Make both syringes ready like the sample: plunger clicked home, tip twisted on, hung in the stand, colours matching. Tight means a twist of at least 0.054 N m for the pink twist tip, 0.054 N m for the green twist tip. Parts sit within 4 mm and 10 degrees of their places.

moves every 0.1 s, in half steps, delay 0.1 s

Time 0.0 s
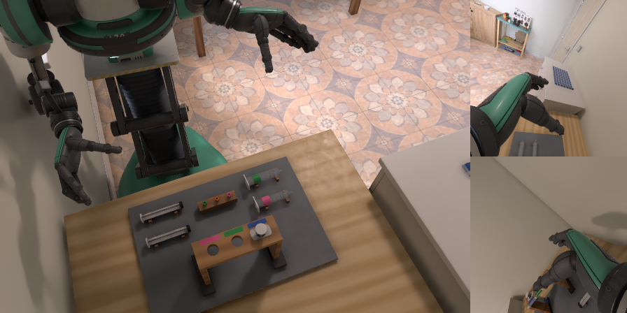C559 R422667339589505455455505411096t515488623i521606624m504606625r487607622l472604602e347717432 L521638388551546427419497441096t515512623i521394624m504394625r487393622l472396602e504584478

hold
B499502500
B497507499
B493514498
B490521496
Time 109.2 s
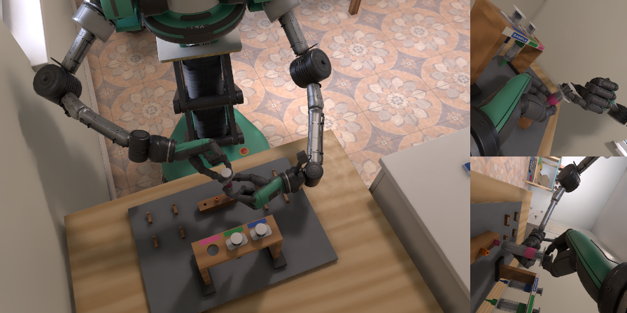C559 R485710361571537440567490573003t514535624i516561625m506545563r490542557l479541552e368692421 L486722357408509537538502593009t516469624i515435625m506456564r490458557l479462554e546706444

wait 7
Lt500491498i501509498
Lt500501500i500501500
Li500499500
Lt500501500i500499500
Lt500501500i500498500
Lt500502500i500498500
Lt500507500i500495500m500501504r500500502l500500502
Li500496500m500500506
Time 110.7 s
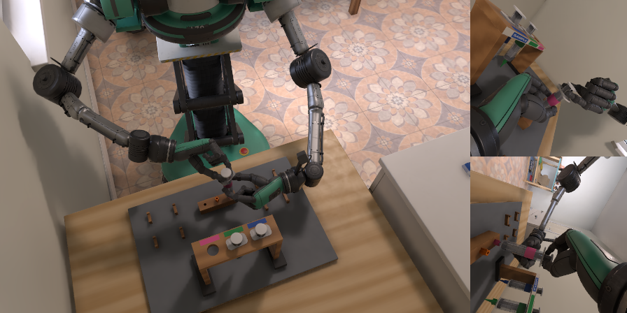C559 R485710361571537440567490573003t514535624i516562625m507545563r490543556l479538554e368692420 L486723357408509537538502593013t516472624i515432625m506456564r490458557l479462554e546706444

Lt499505500i500498500m500500506r500501506
Lm500500506r500500504l500500502
R502496501 L506498499m500501504r500500504
R502492501 L518494497m500500502r500500502l500500502
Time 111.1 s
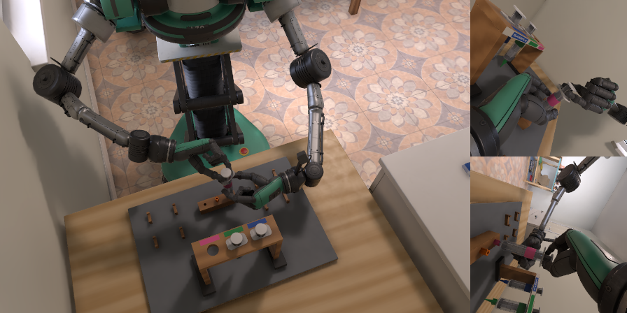C559 R485710361571537440567490573003t514535624i516562625m507545563r490543556l479538554e368692420 L486723357408509537538502593021t515478624i515428625m506456571r490459562l479462556e546706444

R502482501 L529488495501500498500m500500502r500500502
R499468502 L539482496504498495500r500500502l500500501
R497456500500500497500e494478495 L543472501509496492500l500499501
R495450496503500492500 L545460508515492484500r500501501
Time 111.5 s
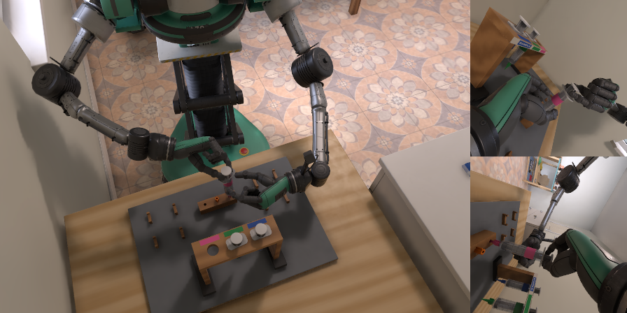C559 R485708361571537440567490573003t515535624i516561625m507545563r490543556l479538554e368691420 L490721357408510537538501593021t515478624i515428625m506457573r490459565l479462558e548704444

R491452493510498485500 L543446516522488476500
R484454488516498477500 L543436524529486470500e590442541
R479458481523498467500 L540428527535484466500
R476460476528496458500e522558515 L538426526536482465500
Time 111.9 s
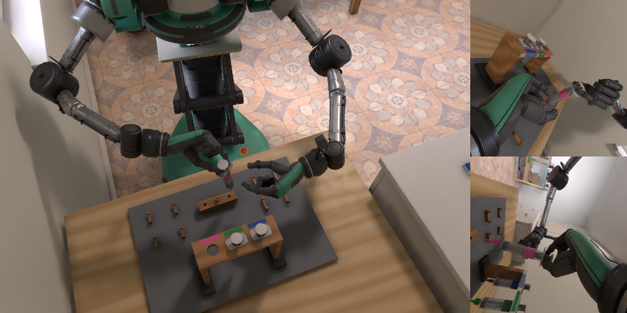C559 R483698359575534443565480573003t515535624i516561625m507545563r490543556l479538554e368690420 L500711359407519532529482594021t515478624i515428625m506457574r490460566l478461559e562697450

R471464472533496452500e536576519 L534428522536482462500
R470466471534498451500e548582523 L528430517537482463500
R471468472536498449500e560580525 L518430509537482463500
R474472472534498448500e573576525 L507432501537482463500
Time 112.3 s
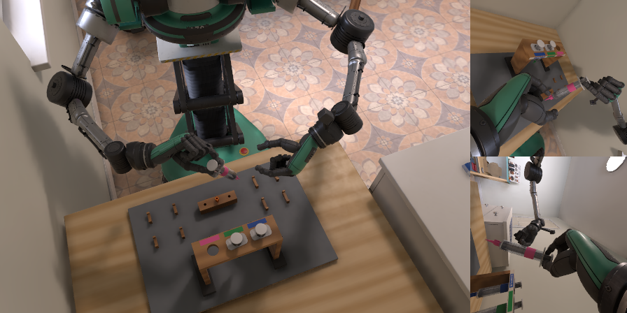C559 R479690355583524450555450567003t515535624i516561625m507545563r490543556l479538554e374703423 L507699363409533527511457590021t515478624i515428625m506457574r490460566l478461559e573680455

R479480475533496449500e583570525 L499434494536482462500
R483484476534496451500e590562525 L494436488536484462500
R489488478534498451500e593554528 L490440484535484466500
R492492478536498449500e583540525 L482448483532484469500
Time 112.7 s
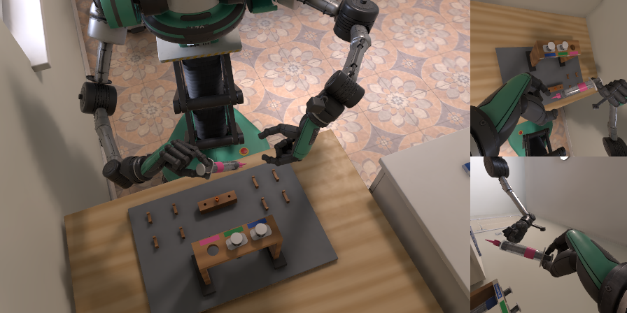C559 R473683349589502455527417550003t515535624i516561625m507545563r490543556l479538554e389717428 L509684362418551526483435574021t515478624i515428625m506457574r490460566l478461559e570665448

R493494479534498451500 L477458481527488473500
R493494479534498451500 L468468479519492479500
R495494483529498457500 L463482479511494486500
R497494488523498467500 L465494480
